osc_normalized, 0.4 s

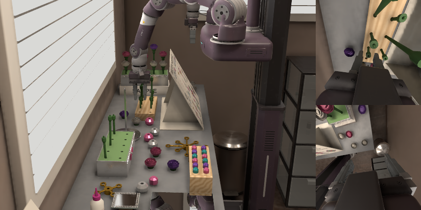R 174 -529 272, 0 0 -100, 0 -100 0, 94. L 421 -65 94, -1 1 -100, -100 0 1, 32. Base. Camera 236 1750 741, 5 -93 -35, -100 -6 0

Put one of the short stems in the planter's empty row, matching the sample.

[0.000, 0.000, 0.000, 0.000, 0.000, 0.000, -1.00, 0.000, 0.000, -0.058, 0.000, 0.000, 0.000, 0.31, 0.000, 0.000, 0.000]
